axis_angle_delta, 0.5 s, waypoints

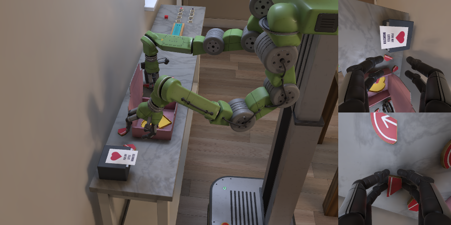R 567 -277 15, 0 0 -100, -39 92 0, 15, tips 18 -17 145, 18 13 144, -18 24 146, -18 -23 146. L 547 257 184, 47 -12 -87, 88 0 47, 49, tips 18 33 147, 18 -32 147, -18 -33 147, -18 33 147. Base. Camera 321 1313 1154, 8 -77 -64, -100 -10 0

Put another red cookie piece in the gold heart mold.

right position: 0.0 0.0 0.9; gripper: 2.7; thumb: 0.0 -0.4 0.2; index: 0.0 0.9 0.3; middle: 0.0 -0.4 0.0; ring: 0.0 0.4 0.0
left gripper: 5.0; thumb: 0.0 0.0 0.0; index: 0.0 0.0 -0.1; middle: 0.0 0.0 0.0; ring: 0.0 0.0 0.0
base: 0.0 0.0 0.0
